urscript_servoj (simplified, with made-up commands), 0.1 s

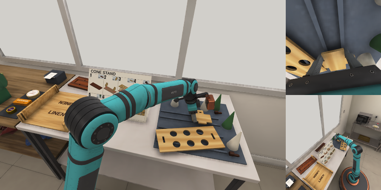R joints 33 15 93 -18 61 60, 690 -474 40, 3 -34 -94, 100 8 0, 65. Camera -16 -319 700, 77 18 -61, 24 -97 1
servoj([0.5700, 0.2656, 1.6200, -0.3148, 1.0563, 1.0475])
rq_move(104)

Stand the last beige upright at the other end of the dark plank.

servoj([0.5984, 0.1770, 1.7131, -0.2756, 1.0044, 0.8895])
rq_move(131)
